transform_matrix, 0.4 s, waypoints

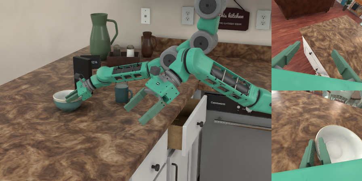R 488 -746 74, 74 -41 -53, -27 -91 32, 15. L 538 74 319, 80 -8 -60, -10 -100 0, 104. Base. Camera 1081 1042 798, -46 -82 -34, -87 49 -1
right matrix: 0.609 -0.273 0.744 0.488 0.090 -0.909 -0.408 -0.746 0.788 0.315 -0.529 0.074; gripper: 0.015
left matrix: 0.598 -0.097 0.795 0.538 -0.058 -0.995 -0.077 0.074 0.799 -0.001 -0.601 0.319; gripper: 0.104
base: 0.000 0.000 0.000

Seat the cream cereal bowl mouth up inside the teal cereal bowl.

right matrix: 0.603 -0.280 0.747 0.487 0.080 -0.911 -0.406 -0.744 0.794 0.304 -0.526 0.080; gripper: 0.055
left matrix: 0.598 -0.096 0.795 0.538 -0.059 -0.995 -0.076 0.074 0.799 -0.001 -0.601 0.317
